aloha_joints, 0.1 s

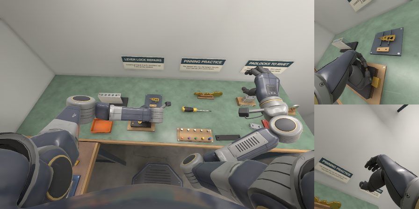R joints -37 17 89 123 50 -66 -53, 479 -359 354, 77 -4 -64, 64 -3 77, 50, tips 15 14 124, 21 79 126, 4 79 125, -12 80 122, -28 82 109. L joints 17 54 -111 82 23 -89 127, 449 85 35, 0 0 -100, -74 -67 0, 5, tips 18 -32 106, 20 -58 108, 7 -45 62, -10 -43 56, -22 -42 51. Torso joints 772. Base. Head 3 58. Camera 103 2 739, 53 3 -85, 5 -100 0
[0.303, 0.942, -1.934, 1.428, 0.396, -1.560, 2.211, 0.05, 0.018, -0.032, 0.106, 0.020, -0.058, 0.108, 0.007, -0.045, 0.062, -0.010, -0.043, 0.056, -0.022, -0.042, 0.051, -0.653, 0.304, 1.552, 2.154, 0.866, -1.158, -0.927, 0.52, 0.015, 0.014, 0.124, 0.021, 0.079, 0.126, 0.004, 0.079, 0.125, -0.012, 0.080, 0.122, -0.028, 0.082, 0.109, 0.772, 0.000, 0.000, 0.000, 0.054, 1.012]

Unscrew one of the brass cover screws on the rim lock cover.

[0.440, 1.072, -2.163, 1.571, 0.298, -1.235, 1.982, 0.07, 0.018, -0.032, 0.106, 0.020, -0.062, 0.108, 0.007, -0.044, 0.067, -0.010, -0.042, 0.058, -0.022, -0.041, 0.055, -0.658, 0.301, 1.557, 2.150, 0.869, -1.153, -0.930, 0.52, 0.015, 0.014, 0.124, 0.021, 0.080, 0.126, 0.004, 0.079, 0.125, -0.012, 0.080, 0.122, -0.027, 0.082, 0.109, 0.773, 0.000, 0.000, 0.000, 0.055, 1.012]
